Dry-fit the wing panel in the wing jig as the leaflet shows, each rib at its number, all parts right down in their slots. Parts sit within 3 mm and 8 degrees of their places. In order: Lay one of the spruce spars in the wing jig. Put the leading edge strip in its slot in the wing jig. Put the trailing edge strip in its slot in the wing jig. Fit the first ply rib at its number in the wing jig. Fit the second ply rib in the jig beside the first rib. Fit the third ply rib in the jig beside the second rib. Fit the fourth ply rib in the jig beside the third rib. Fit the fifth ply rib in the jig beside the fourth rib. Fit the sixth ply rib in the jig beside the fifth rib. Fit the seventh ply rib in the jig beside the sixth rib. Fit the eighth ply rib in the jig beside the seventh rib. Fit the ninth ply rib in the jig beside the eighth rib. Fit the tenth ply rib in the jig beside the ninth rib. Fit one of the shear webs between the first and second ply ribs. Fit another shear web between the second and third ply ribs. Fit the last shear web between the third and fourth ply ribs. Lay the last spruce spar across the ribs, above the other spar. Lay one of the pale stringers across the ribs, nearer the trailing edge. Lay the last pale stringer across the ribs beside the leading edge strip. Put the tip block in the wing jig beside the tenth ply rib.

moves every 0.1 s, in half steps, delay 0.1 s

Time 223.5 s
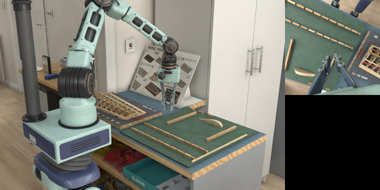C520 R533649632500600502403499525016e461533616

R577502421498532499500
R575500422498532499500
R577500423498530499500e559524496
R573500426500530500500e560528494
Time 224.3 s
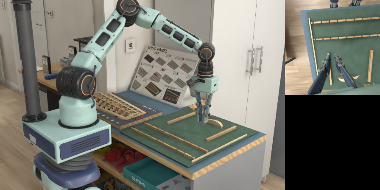C520 R567649598499600501424499565016e489543611

R573512426499522497500
R557528442498516499500
R538542460500512500500
R520540480
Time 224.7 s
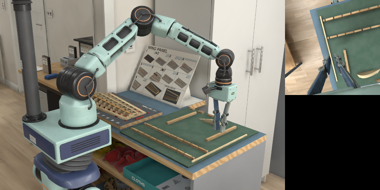C520 R580655585499600500433499575016e502552605

R507528494
R499514502499500497500
hold
hold
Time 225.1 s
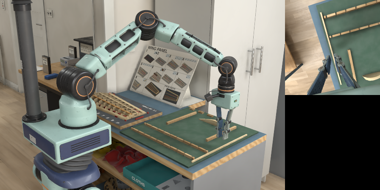C520 R581659584500600500434500575016e504554605

hold
hold
R500516500
R500532500
R500544500e510524507
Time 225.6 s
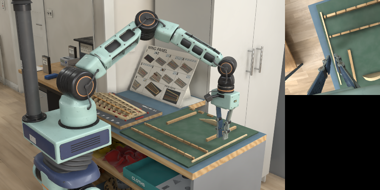C520 R581661584500600500434500575016e505555606

R500546500e512526508
R500536500
R501522498
hold
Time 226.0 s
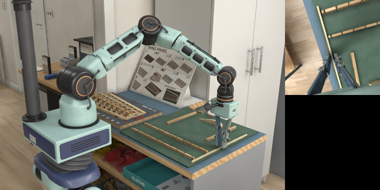C520 R581670584500600500434500575016e507560607

R500502500
R500502500500500500484
hold
hold
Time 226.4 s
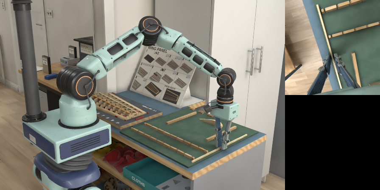C520 R581670584500600500434500575010e507560606

hold
hold
hold
R500490500
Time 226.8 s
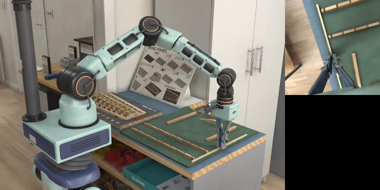C520 R581671584500600500434500575005e507560606

R500474500
R500456500
R500438500
R500440500e483474499
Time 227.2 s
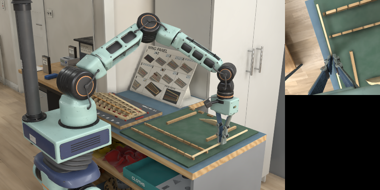C520 R581661584500600500434500575005e504555606

R500456500
R501478503
hold
hold
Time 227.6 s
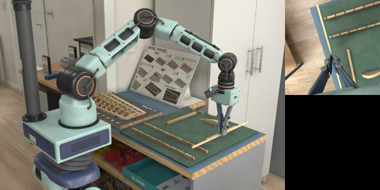C520 R581655584500600500434500575005e503552606

hold
hold
R490488507500498500500
R479476517500494500500
R455472537500488500500
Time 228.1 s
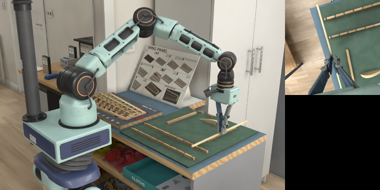C520 R579653586500600500432500574005e500550606

R431478555500482500500e435458528
R418488566500476500500e427460531
R414496569499474502500e427462526
R417498568499472502500e430466519
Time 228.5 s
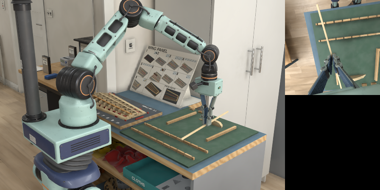C520 R560650601501600501420500559005e484540612

R416498570501470503500e431468513
R414500569501470503500e433470507
R415500567501470503500e435472503
R415500567499468502500e436474502
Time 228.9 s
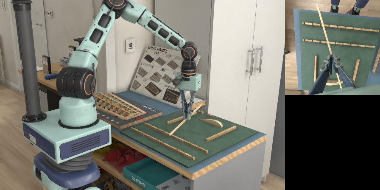C520 R543650614500600501409500542005e469533614

R415500567499466502500e439476499
R414500569502464501500e441478495
R417500568502464501500
R417500568501466503500
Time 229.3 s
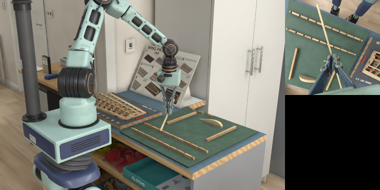C520 R524650629500600501401500516005e455528613

R416500570501466503500
R417500568502464501500e451492496
R416500565502464501500
R415500567502466501500
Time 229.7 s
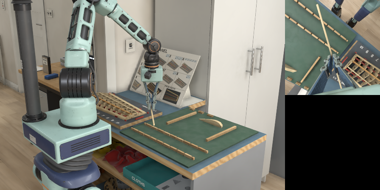C520 R502650646499600502401499485005e444526611

R417500568502466501500
R417500568502468501500e462504502
R416500570502468501500e460508506
R416500570500468500500e464508508
